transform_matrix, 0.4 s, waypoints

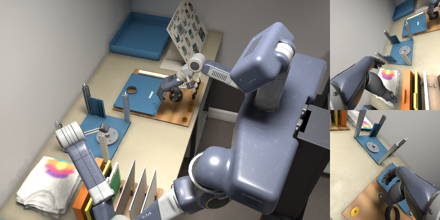R 494 -318 929, 2 0 -100, 89 46 2, 30, tips 15 25 124, 24 69 125, 7 69 125, -9 40 66, -22 39 60. L 571 188 1082, 0 0 -100, -77 63 0, 96, tips 15 12 123, 21 -106 124, 4 -106 125, -13 -107 122, -28 -104 102. Base. Camera -48 700 2055, 34 -61 -72, -88 -48 0
right matrix: -0.461 0.887 0.017 0.494 0.887 0.461 0.001 -0.318 -0.007 0.016 -1.000 0.929; gripper: 0.030; thumb: 0.015 0.025 0.124; index: 0.024 0.069 0.125; middle: 0.007 0.069 0.125; ring: -0.009 0.040 0.066; little: -0.022 0.039 0.060
left matrix: -0.635 -0.773 -0.004 0.571 -0.773 0.635 -0.002 0.188 0.003 0.002 -1.000 1.082; gripper: 0.096; thumb: 0.015 0.012 0.123; index: 0.021 -0.106 0.124; middle: 0.004 -0.106 0.125; ring: -0.013 -0.107 0.122; little: -0.028 -0.104 0.102
base: 0.000 0.000 0.000

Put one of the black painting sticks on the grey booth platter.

right matrix: -0.455 0.891 -0.001 0.452 0.891 0.455 0.004 -0.470 0.005 0.001 -1.000 0.947; index: 0.023 0.070 0.125; little: -0.021 0.039 0.060
left matrix: -0.635 -0.773 -0.004 0.571 -0.773 0.635 -0.001 0.188 0.003 0.002 -1.000 1.082
